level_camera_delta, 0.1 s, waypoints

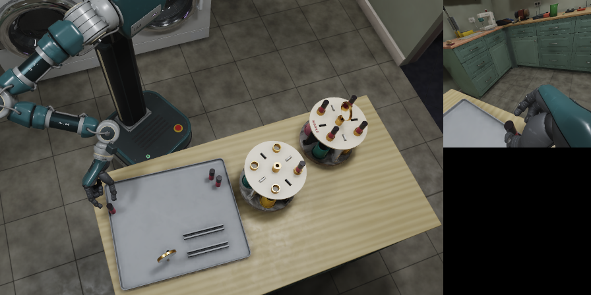R -282 1270 383, 39 67 -63, -85 0 -53, 18, tips 15 24 124, 15 70 126, 7 44 74, -10 40 66, -21 39 60. Base. Camera 2175, 6 91 42, 100 -7 0

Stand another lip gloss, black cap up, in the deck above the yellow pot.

R504510497500499500499t500500500i500500500m500500499r500500500l500500500 B500500500
